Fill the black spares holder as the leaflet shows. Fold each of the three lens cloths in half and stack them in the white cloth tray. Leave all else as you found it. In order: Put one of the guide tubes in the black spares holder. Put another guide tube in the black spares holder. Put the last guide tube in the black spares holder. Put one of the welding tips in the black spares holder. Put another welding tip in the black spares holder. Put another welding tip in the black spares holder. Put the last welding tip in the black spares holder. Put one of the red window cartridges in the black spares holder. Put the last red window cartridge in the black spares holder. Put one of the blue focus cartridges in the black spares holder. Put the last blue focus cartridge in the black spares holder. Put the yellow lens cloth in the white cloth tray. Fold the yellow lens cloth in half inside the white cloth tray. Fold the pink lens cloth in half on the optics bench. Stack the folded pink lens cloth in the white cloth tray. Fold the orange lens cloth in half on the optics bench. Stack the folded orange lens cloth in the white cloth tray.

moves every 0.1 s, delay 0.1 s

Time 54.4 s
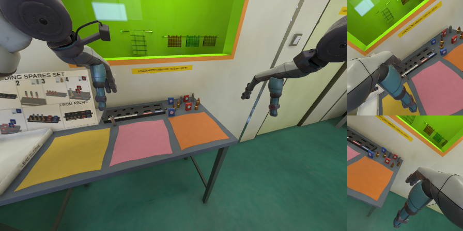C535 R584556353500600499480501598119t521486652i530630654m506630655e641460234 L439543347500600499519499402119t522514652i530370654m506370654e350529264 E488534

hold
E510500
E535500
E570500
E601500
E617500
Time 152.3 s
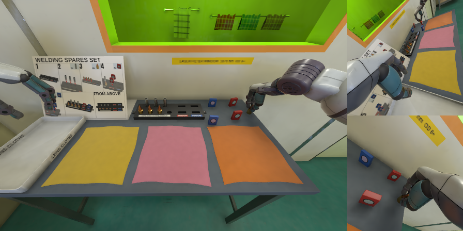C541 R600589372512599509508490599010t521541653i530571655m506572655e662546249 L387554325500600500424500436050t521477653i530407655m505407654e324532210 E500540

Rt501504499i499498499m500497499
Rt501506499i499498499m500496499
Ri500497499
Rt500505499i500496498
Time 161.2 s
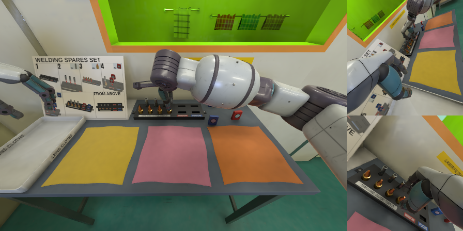C541 R491581368511599510494491599029t521533653i530583654m505583654e599551315 L387554325500600500424500436050t521477653i530407655m505407654e324532210 E500540

R520470505500499501500e518483493
R537480509500498501500e534490484
R550491512499498502500e545499476
R555497513499497502500e549502471
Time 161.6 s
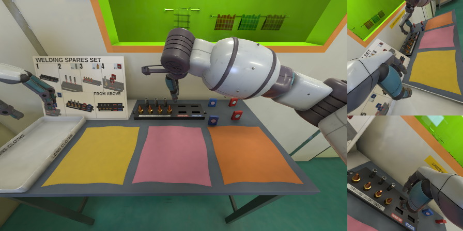C541 R501570370510599510493490599029t521533653i530583654m505583654e606545313 L387554325501600500424500436050t521477653i530407655m505407654e324532210 E500540

R556499513499497502500e549504468
R556500513500497502500e547504466
R556499513500497502500e543504465
R557500513499497502500e538503466
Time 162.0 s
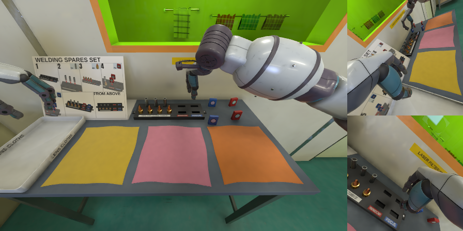C541 R523570375506599510489491599029t521533653i530583654m505583654e624545301 L387554325501600500424500436050t521477653i530407655m505407654e324532210 E500540

R556500513499497502500e537502465
R556500514500497503500e534501465
R556500514500497503500e530501466
R556500513499497502500e528500467
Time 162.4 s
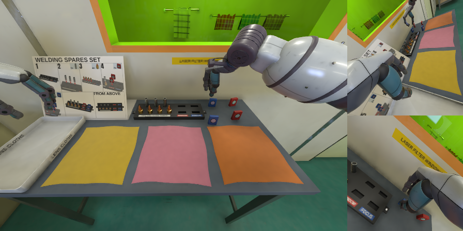C541 R546570380503600509485491598029t521533653i530583654m505583654e639546287 L387554325501600500424500436050t521477653i530407655m505407654e324532210 E500540

R556500513499497502500e523499470
R556500513500497502500e521500471
R554500513500497502500e518499474
R551504512500498502500e515501477
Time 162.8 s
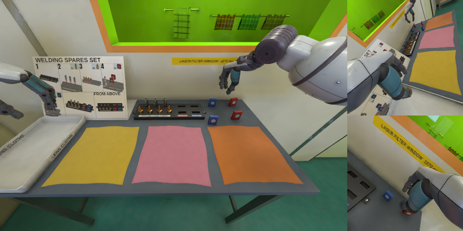C541 R568570386500600509480492598029t521533653i530583654m505583654e648546274 L387554325501600500424500436050t521477653i530407655m505407654e324532210 E500540

R541511510500499501500e511502482
R529520507
R515525504
R505524502
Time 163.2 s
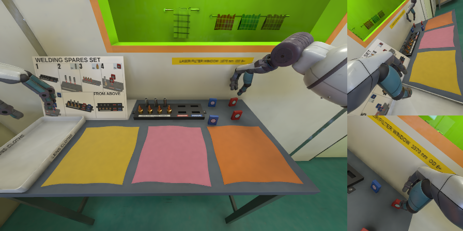C541 R583575389498600508479492597029t521533653i530583654m505583654e653547267 L387554325500600500424500436050t521477653i530407655m505407654e324532210 E500540

R501519501
R500513500
R500506500
hold
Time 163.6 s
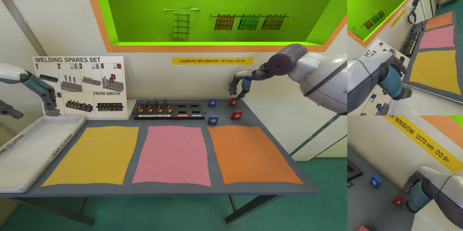C541 R583582389498600508479492597029t521533653i530583654m505583654e653550265 L387554325500600500424500436050t521477653i530407655m505407654e324532210 E500540

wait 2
R500502500t500501500i500501500
R500504500t501504500i500499500m500499500
R500507500t500502500i500499500
R500509500i500499500
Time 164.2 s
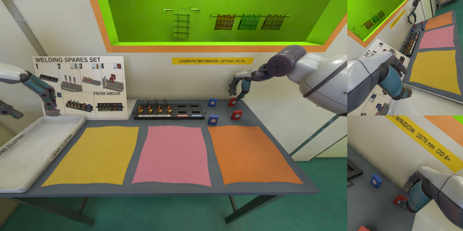C541 R583583389498600508479492597028t521534653i530583654m505583654e654550265 L387554325500600500424500436050t521477653i530407655m505407654e324532210 E500540

R500510500t500505499i500497500m500498500
R500510500t500499500i500501500m500501500
R500508500499500500500t500503500i500499500m500499500
R500505500t500497500
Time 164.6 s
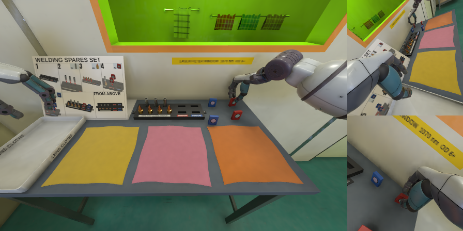C541 R583587389498600508479492597023t521538653i529581654m505581654e654551265 L387554325500600500424500436050t521477653i530407655m505407654e324532210 E500540

R500502500t500498500m500499500
hold
hold
Rm500499500
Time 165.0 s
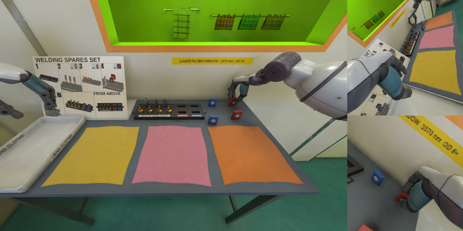C541 R583588389498600507479493597025t521535653i529581654m506581654e653552265 L387554325500600500424500436050t521477653i530407655m505407654e324532210 E500540

Rt500504500i500496500m500496500
Rm500496500
Ri500496500m500496500
Rt500503500i500496500m500495500
Rt500503500i500496500
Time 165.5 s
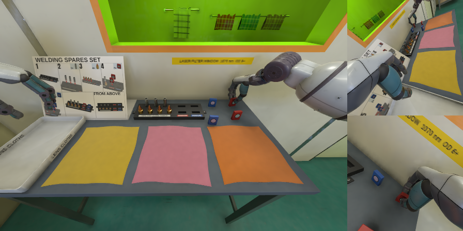C541 R583588389498600507479493597017t521539653i529577654m506576654e653552265 L387554325500600500424500436050t521477653i530407655m505407654e324532210 E500540

Ri500496500m500495500
Rt500503500i500496500m500498500
Rt500498500i500496500m500501500
Rt500501500i501500500m500499500
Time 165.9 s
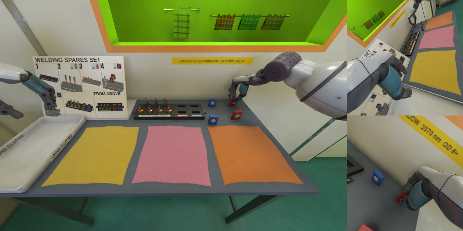C541 R583588389498600507479493597012t521540653i529572655m505573655e653552265 L387554325500600500424500436050t521477653i530407655m505407654e324532210 E500540

Rt501505499i500498499m500497499
Rt501512497i500495498m501495498
Rt501513496i500493497
Ri500493497
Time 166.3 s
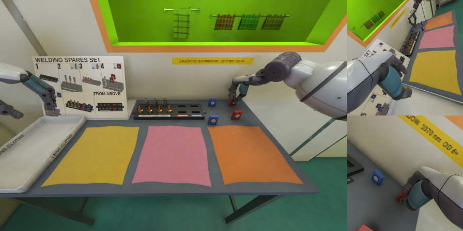C541 R583588389498600507479493597010t522542653i530572654m506572654e653552265 L387554325500600500424500436050t521477653i530407655m505407654e324532210 E500540

Ri500492498m500495499
Rm500495498
hold
Ri499492497
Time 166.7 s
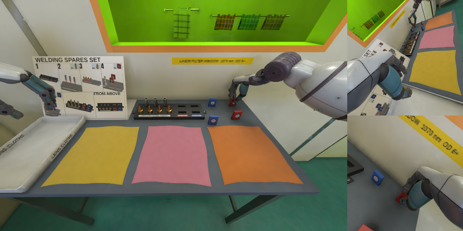C541 R583588389498600507479493597009t522542653i530571655m506572654e653552265 L387554325500600500424500436050t521477653i530407655m505407654e324532210 E500540

R500498500
R500495500
R500489500
R500483500
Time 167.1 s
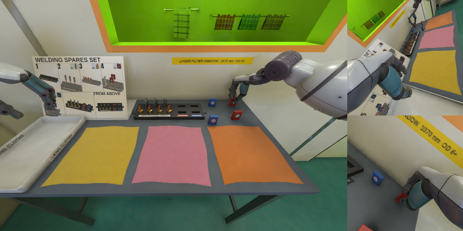C541 R583587389498600507479493597009t522542653i530571654m506572654e653552265 L387554325500600500424500436050t521477653i530407655m505407654e324532210 E500540

R500475500e499489504
R499469500e499487504
R491467499500501500500
R476471497500502500500
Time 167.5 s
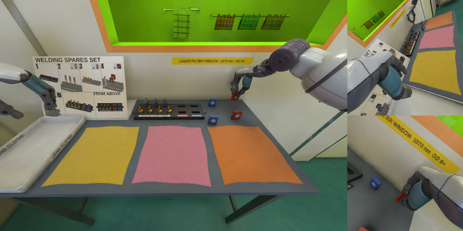C541 R583577389498600507479492597009t522542653i530571654m506572654e653548266 L387554325500600500424500436050t521477653i530407655m505407654e324533210 E500540

R462481496500503500500
R452491495500504500500
R448498495500505500500e482499527
R447499495500505500500e480498528
